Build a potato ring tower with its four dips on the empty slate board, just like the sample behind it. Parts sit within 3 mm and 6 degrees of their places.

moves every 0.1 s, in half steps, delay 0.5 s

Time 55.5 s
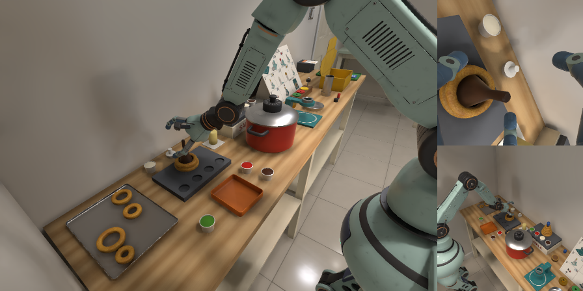C533 R460598417429563531509464593100t500442647i550529646m450529647e547487369

R450510410500484500500m499501500
R448524409500482500500
R450536410500482500500
R452542410500482500500
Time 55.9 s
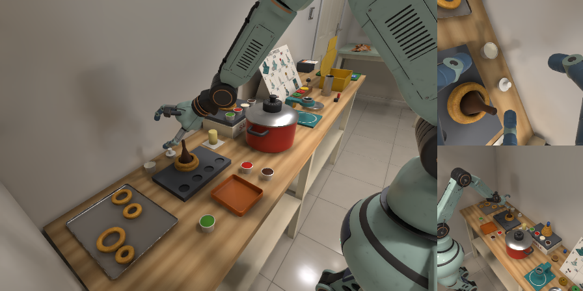C533 R453587405426563525501464593096t500444647i548528646m452528647e550481362

R452544412500482500500
R452546412498482499500
R452546412498482501500
R454548413499482502500
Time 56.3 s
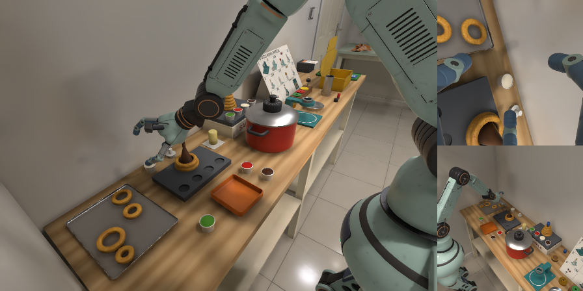C533 R442591385424563516490464593096t500444647i549528646m451528647e543484356

R454548413500484500500
R455548415500486500500
R459548424500488500500
R467544439499492502500
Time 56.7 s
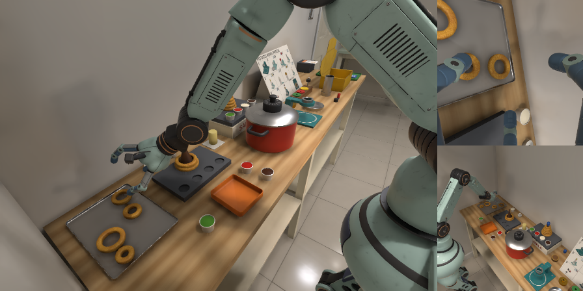C533 R433600368423563507479464591097t500444647i549528646m451528647e535490352

R478540459499496502500
R488534476
R494520490
hold
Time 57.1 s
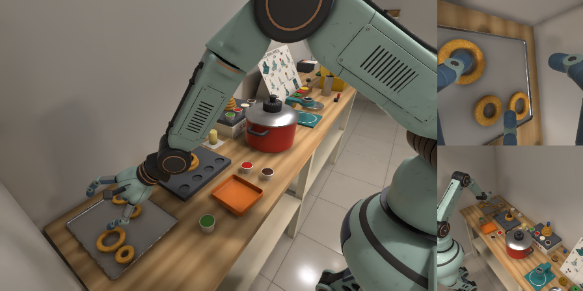C533 R423610349423563498469464588097t500444647i549528646m451528647e526500346

hold
hold
R500514500
R500530500
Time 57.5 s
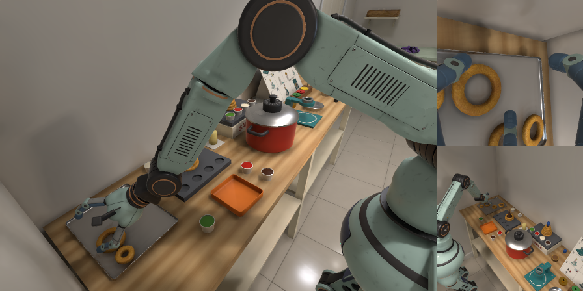C533 R418618341422563496467464587097t500444647i549528646m451528647e520508342

R498532499
R500524500t500506500i495497500m505497500
R500514500t500512500i489494500m510494500
R500508500m510494500
R500506500t500504500i496498500m501500500
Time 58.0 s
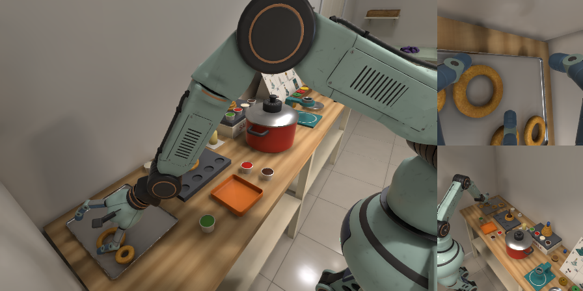C533 R418621341422563496467464587097t500444647i549528646m451528647e518511342

R500506500t500500499m500499500
R499508502t500503499i496498499m504495499
R499508502t500506499i493496499m507493499
Rm505492500
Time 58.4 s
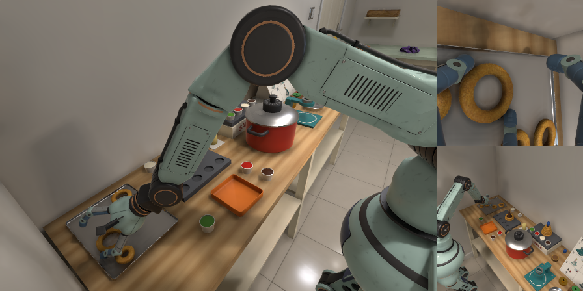C533 R418625341422563496467464587084t500451647i542524647m456526647e517514342

Rt500507500i495497500m505492500
Rm505491500
hold
R499500502
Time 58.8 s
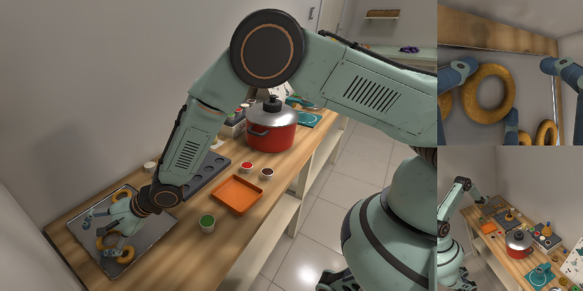C533 R418626341422563496467464587079t500451646i538522646m459527646e517514342

R503482505
R508460515500502500500
R520448534500506500500
R532450557500510500500
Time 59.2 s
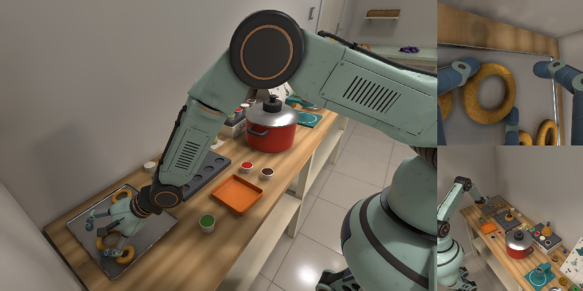C533 R418626341422563496467464587073t500453646i532519646m459527646e517514342

R542454574500512500500
R547456586500516500500
R548460590500518500500m505491499
R548462590500520500500
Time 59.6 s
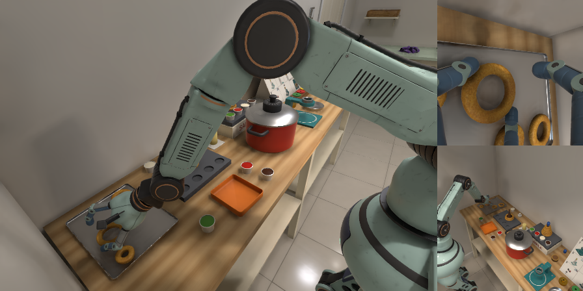C533 R420619345422563498469464588073t500452647i532519646m459526647e520508343

R550462589501520498500
R550460589501520498500
R550458589500522500500
R548460588500522500500
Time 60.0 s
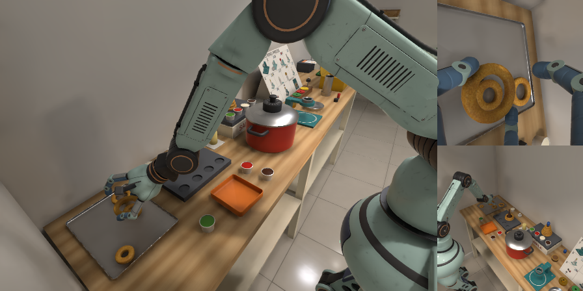C533 R429610360422562505477464591073t500452647i532519646m458526647e526500349

R548460588500520500500
R550460590501520498500
R548462590501518498500
R547466586500516500500
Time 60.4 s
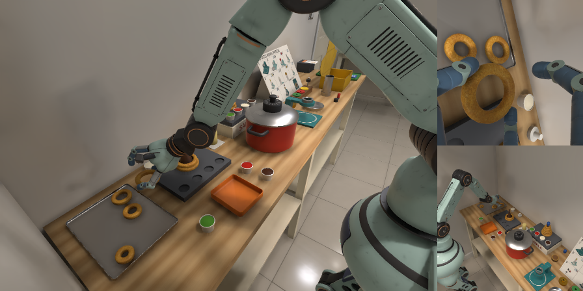C533 R441601383424563518493464593073t500452647i532519646m458526647e537490356

R544474581500514500500
R537486568500510500500
R526504549
R515518529
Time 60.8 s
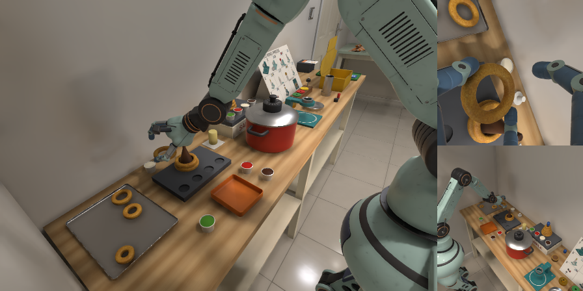C533 R452592402428563528506465593073t500452647i532519646m458526647e546483361

R506516514
hold
hold
hold
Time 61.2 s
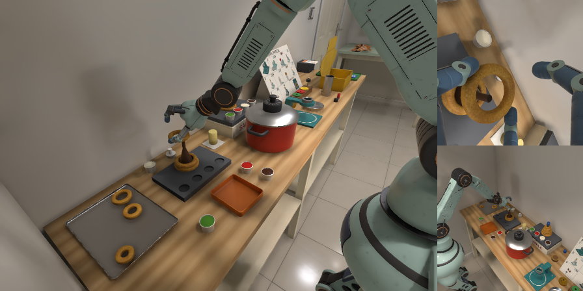C533 R460589417430563533512465593073t500452647i532519646m458526647e551482366

R498528499
R498554499
R499570502
R499570502
R500566500
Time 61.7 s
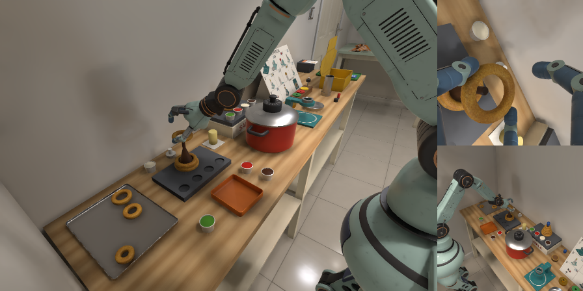C533 R461591419430563533513465593073t500452647i532519646m458526647e550483367

R500556500
R500542500
R502530501
R502516499
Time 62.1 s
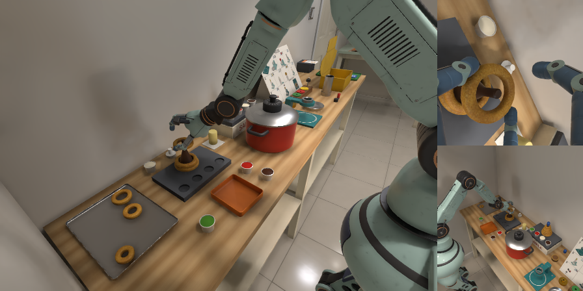C533 R461603419430563533513465593073t500452647i532519646m458526647e544491372

hold
hold
hold
Rt500503500m502495500
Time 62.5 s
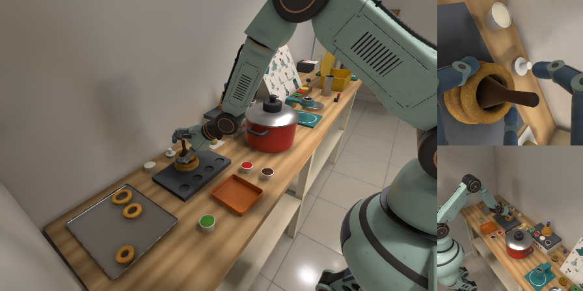C533 R461614419430563533512465593073t500452647i532519646m458526647e539498375

Rt500499500m500499500
Rt500498500i502501500m498501500
Rt500496500i504502500m496502500
Rt500490500i514508500m490504500
Rt500490500i515509501m490503500
Rt500496500m496500500
Rt500501500m500498500
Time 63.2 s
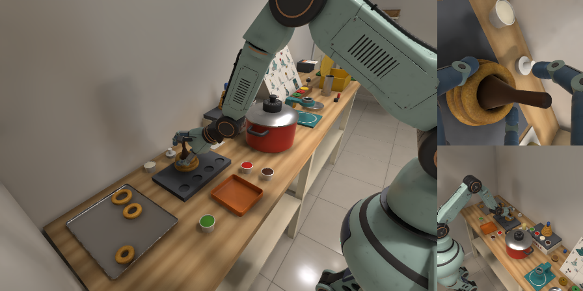C533 R461615419430563533513465593074t500451647i532519646m459527646e539498375

hold
hold
R500476500m501499500
R498448499
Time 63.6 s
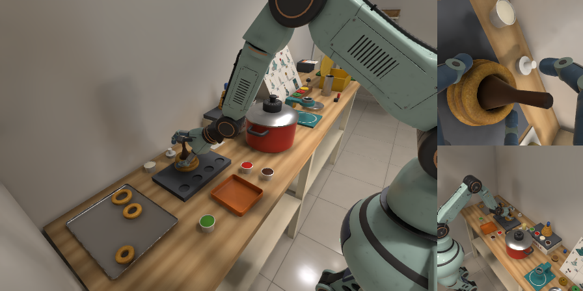C533 R461615419430563533513465593096t500441647i545526647m450531647e539498375

R497426497500496500500
R493418494500490500500t500505500i496497500m504497500
R483420487500486500500m505497500
R468432479500482500500
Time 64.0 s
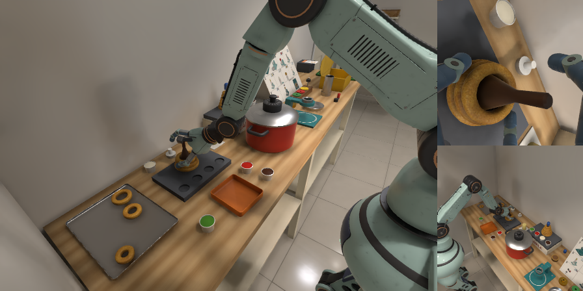C533 R461615419430563533512465593097t500443647i548528647m451529647e539498375

R455454467500480500500t500503500i497499500m503498500
R443476457500480500500t500498500i499500500m501500500
R433504448500476500500t500503500i494497500m506496500
R426524444500472500500t500500499i500499500m501500500
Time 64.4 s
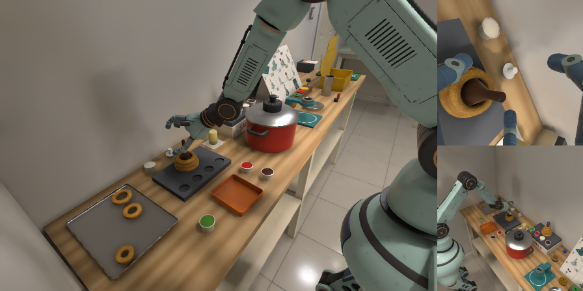C533 R460598418428563530508465593092t500446647i547527647m453527646e546489371

R424538444500470500500t500504500i496497500m505497500
R426546444500470500500t500501500i502501500m498501500
R428552445499470502500
R428554445499470502500
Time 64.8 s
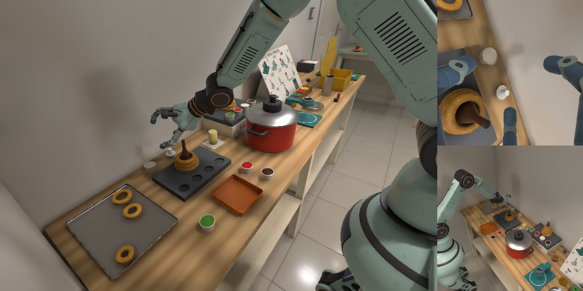C533 R447591408424563517492464593085t500448647i543525647m457525646e545486366

R428554447500472500500
R431552448499476502500
R440552454499480502500
R452548464499486502500
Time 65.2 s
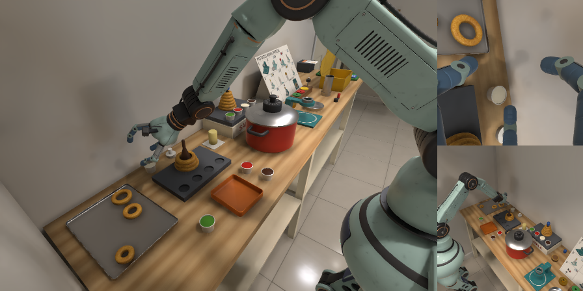C533 R431600395422563500472464589081t500451647i542524647m458524647e534498367

R467542476
R481534486500498500500
R493520494
R498506499
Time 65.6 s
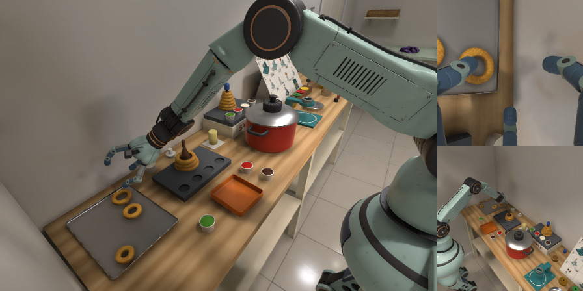C533 R416612384424563486456464582083t500451647i543525647m457524647e524513367

hold
hold
R500516500
R501530498
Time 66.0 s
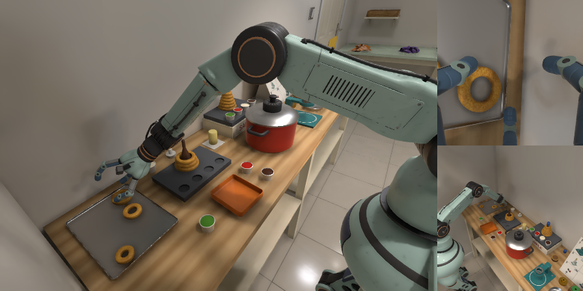C533 R412619380424563484453465581083t500451647i543525647m457524647e521521366

R501532498
R500524500t500506500i495497500m505497500
R500516500t500501500i498499500m502499500
R499508502t500505499i493496499m507496499
R498506499t500506499i492495499m508495499
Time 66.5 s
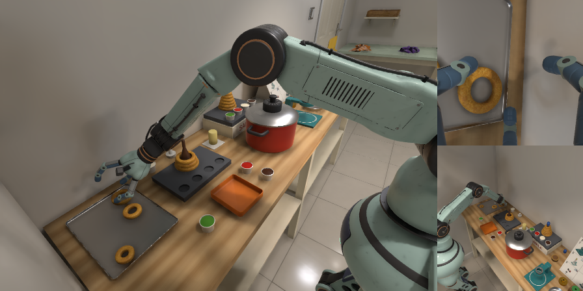C533 R412621380424563484453465581083t500451647i543525647m457524647e520524366

R498508499t500507499
R498508499t500507499i494497499m506494499
Rt500507499i495497499m505492499
R500506500m504491499
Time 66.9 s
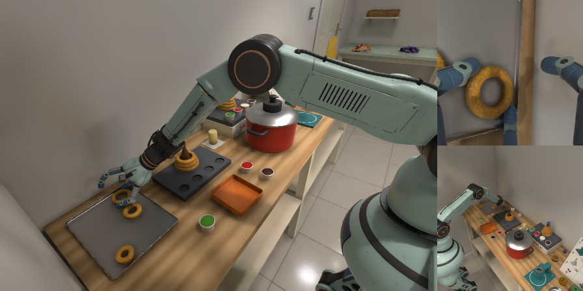C533 R412626380424563484453464581077t500454647i541523647m460524646e519526367

Ri498499500
Rm503490499
hold
R500502500
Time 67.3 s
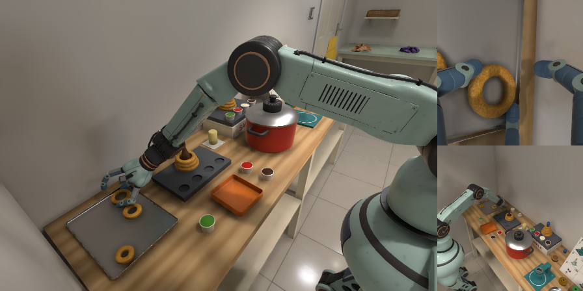C533 R412627380424563484453464581066t500457646i533519646m466524646e519527367

R505482504498502501500
R512458510498504501500
R532440526500512500500
R554440538500520500500
R568442548500526500500
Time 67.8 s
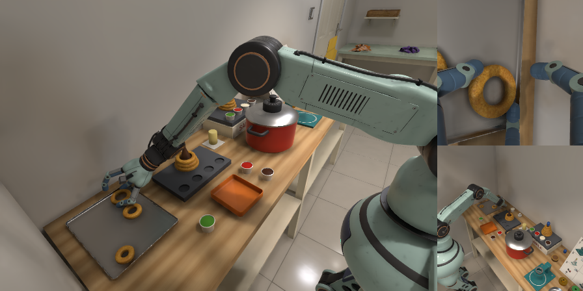C533 R412627380424563484453464581063t500458646i530517645m467524646e519527367

R574446554500530500500
R580446557499534498500
R580448557499536498500
R580448557501536498500
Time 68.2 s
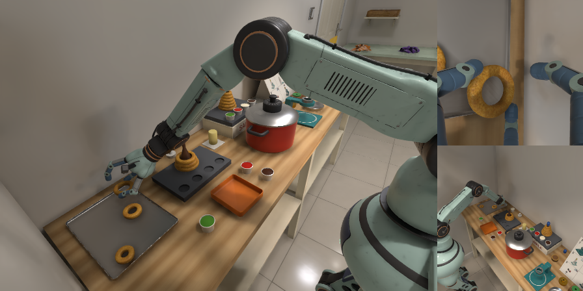C533 R418616385423563491461464585063t500457646i530517645m465522646e524514367

R578448557500536500500
R578448557500534500500
R574452556501530498500
R569462552501524498500
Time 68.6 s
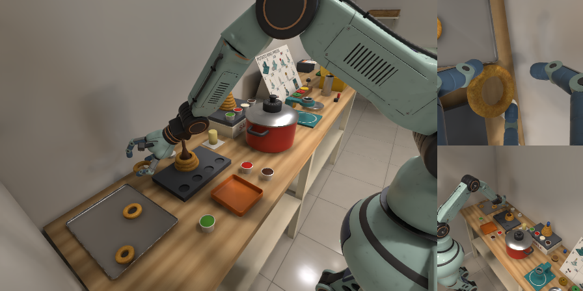C533 R433605396422563507479465591063t500457646i530517645m465522646e532501367

R558476545500518500500
R540498534
R525514521
R510514509
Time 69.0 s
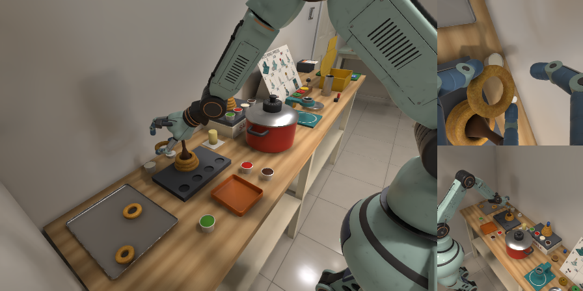C533 R450594409426563526503465594063t500457646i530517645m465522646e543488366

hold
R500500500
hold
R500504500
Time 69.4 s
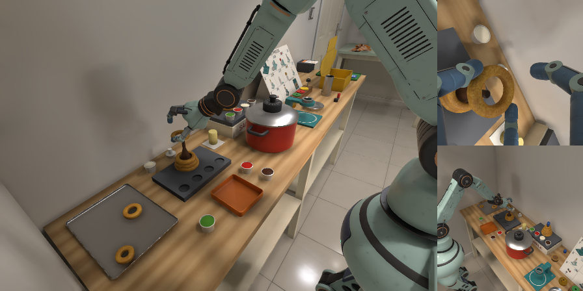C533 R461591418429563533512465593063t500457646i530517645m465522646e550482366

R499522502
R499544504
R499558504
R500562500
R502554501
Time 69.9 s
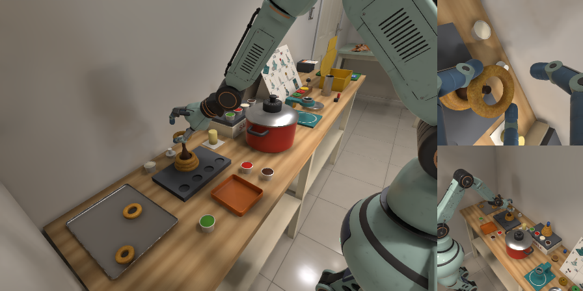C533 R462592418430563533512465593063t500457646i530517645m465522646e550483367

R502546501
R500536500
R500524500
R500512500
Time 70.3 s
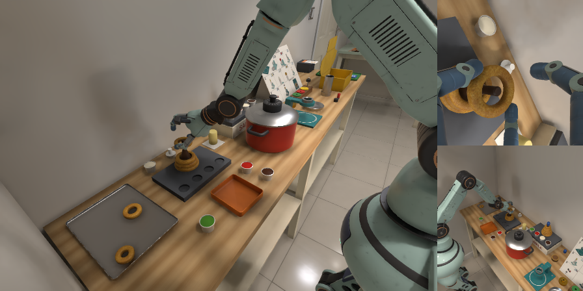C533 R461600419430563533512465593063t500457646i530517645m465522646e546488370

R500504500
hold
hold
Rt500503500m502495500
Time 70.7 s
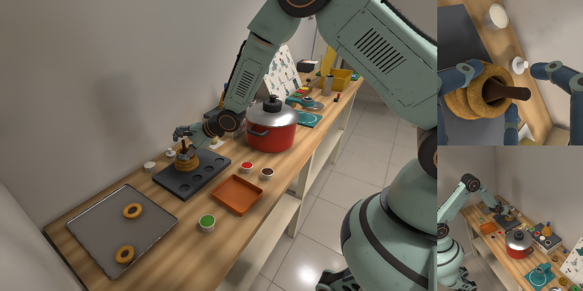C533 R462610419430563533512465593063t500457646i530517645m465522646e541495373

Rt500499500m500500501
Rt500498500i502501500m498501500
Rt500496500i504502500m496502500
Rt500491500i512507501m491503500
Rt500491500i512507501m491502500
Rt500496500m495501500
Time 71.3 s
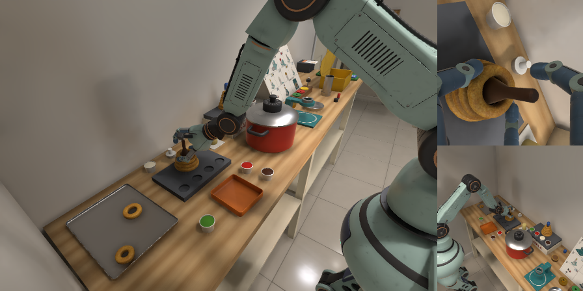C533 R462612419429563533512465593063t500457646i530517645m465523646e541496374

Rt500501500i505503500m498499500
hold
hold
R500476500
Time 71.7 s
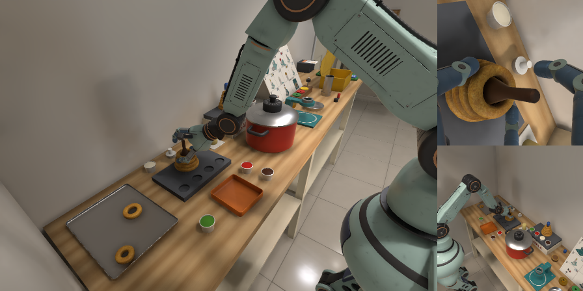C533 R462612419430563533512465593077t500450646i536521646m460526647e541496374

R501448498t500504500i497499500m504498500
R498426493i495497500m505497500
R491418487501498498500i497499500m503498500
R484424475501496498500t500503500i496497500m504498500
R475438462500494500500t500501500i501500500m499500500
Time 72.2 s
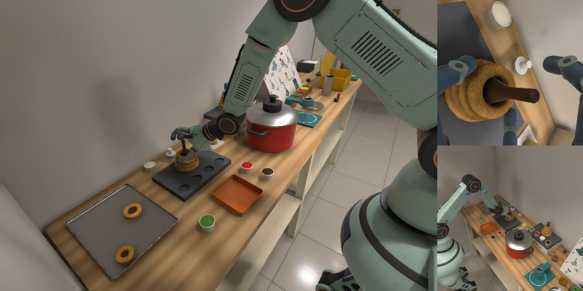C533 R462612419430563533512465593085t500449646i543525646m456525647e542494373

R464464449500494500500i501500500m499500500
R455484436500494500500t500499500m499501500
R450508426498492499500
R445526421500490500500
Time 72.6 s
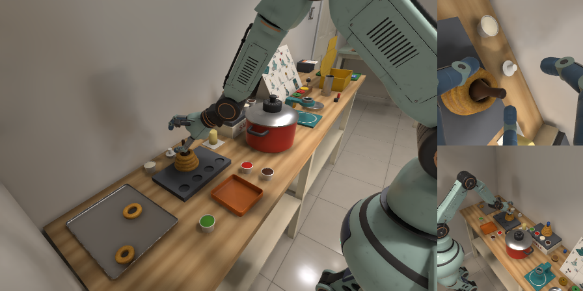C533 R460595417430563533511464593077t500453646i540523646m460523647e548484367

R445540421499492502500
R447548421499492502500
R447550421500490500500
R448552424500492500500
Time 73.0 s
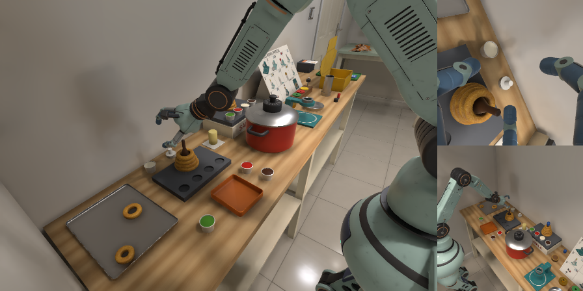C533 R452589405428563530507464593077t500454646i540523646m460523647e547483360

R450554426500492500500
R451556428500492500500
R460556441
R471554455499496502500
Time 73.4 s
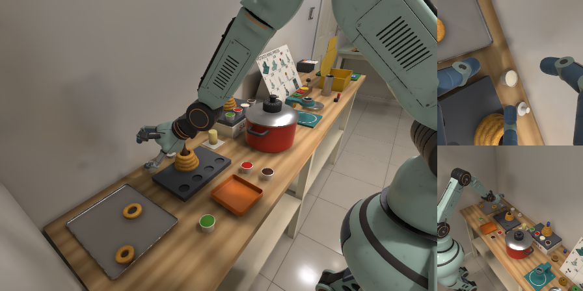C533 R440598387426563525501464593077t500453646i540523646m460524647e536490355

R483546470
R492536485
R495522495
hold
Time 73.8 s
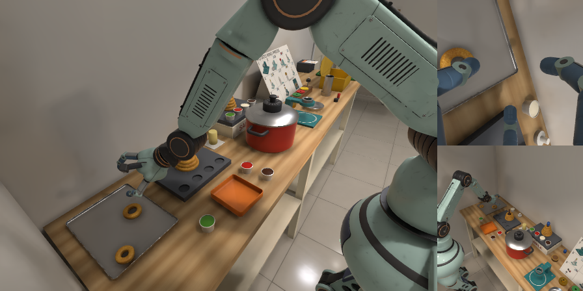C533 R429610371425563521496464593077t500453646i540523646m460524647e526500349

hold
hold
R499514502
R499530502
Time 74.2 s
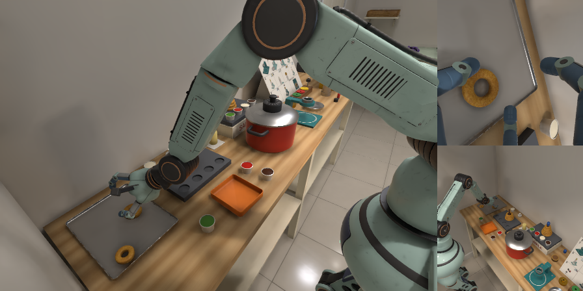C533 R426618366425563520495464593077t500453646i540523646m460524647e522506347

R499532502
R499524502t500506500i495497500m505497500
R500516500t500512500i490494500m510494500
R500508500t500512500i490494500m510494500
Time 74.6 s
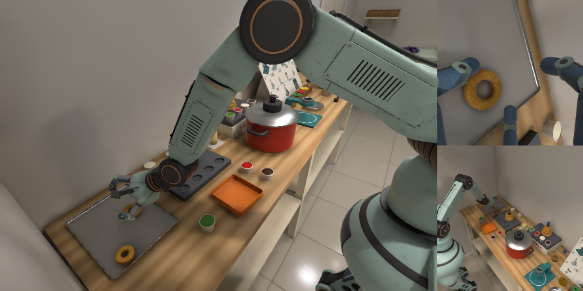C533 R426620366425563520495464593077t500453646i540523646m460524647e521508348

R500506500t500501500i499499500m501499500
R500506500t500501499i498499499m504496498
R500506500t500503499i497499499m505494498
R500506500t500507499i494497499m506493499
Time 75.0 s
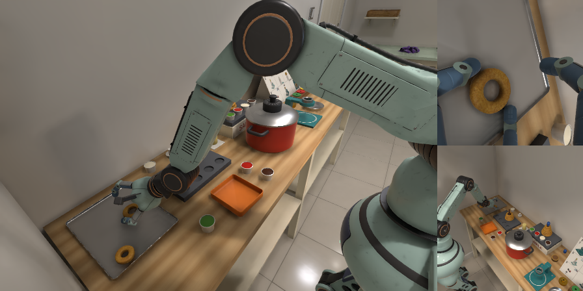C533 R426626366425563520495464593072t500456646i539522646m462523647e519511348

R500506500
Rm505493499
Rm505492499
hold
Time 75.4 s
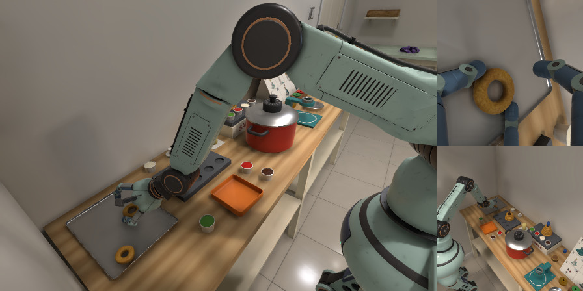C533 R426627366424562520495464593061t500461646i533518646m467521646e518513348

R499502502
R503482505
R509458513501502498500
R524440534500504500500
R539440554500506500500
R549442572500508500500m504492499
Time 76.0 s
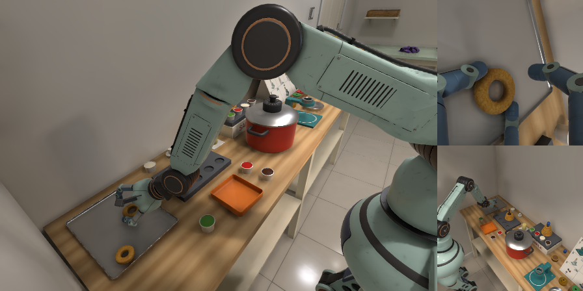C533 R426627366424562520495465593056t500462646i528516645m468521646e518513348

R553446577500508500500
R555448579500510500500
R555446579501512498500
R555448579501510498500
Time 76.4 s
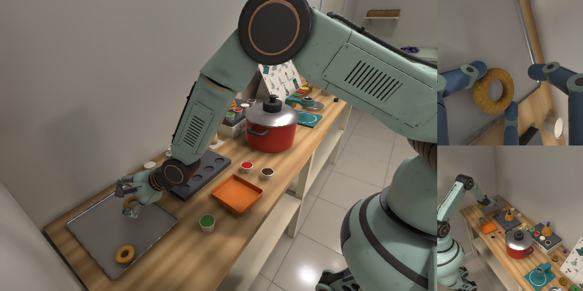C533 R429618371425563521497465593056t500462647i527516645m468521647e525503351

R555448579500510500500
R554450581500510500500
R555452579500510500500
R549462572500508500500
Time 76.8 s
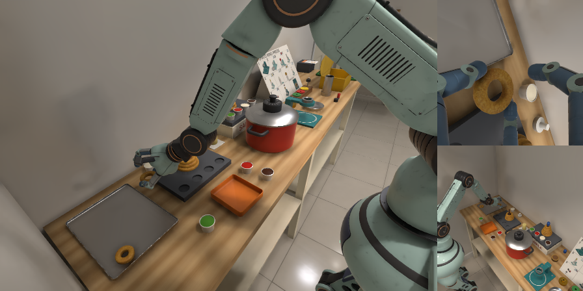C533 R441606388427563526503465594057t500461647i527516645m466520647e535492358

R541476561
R528498543501502498500
R517514528m506493498
R507514512
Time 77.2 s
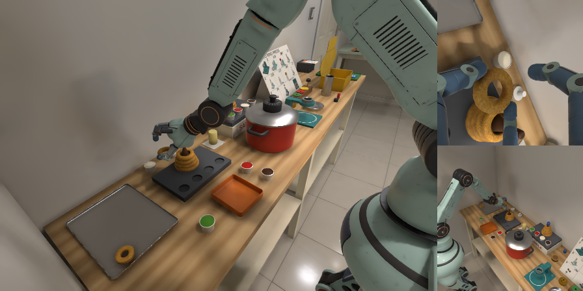C533 R452596404428563531509465593057t500461647i527516645m466520647e544486362

hold
hold
R500520500
R499540502
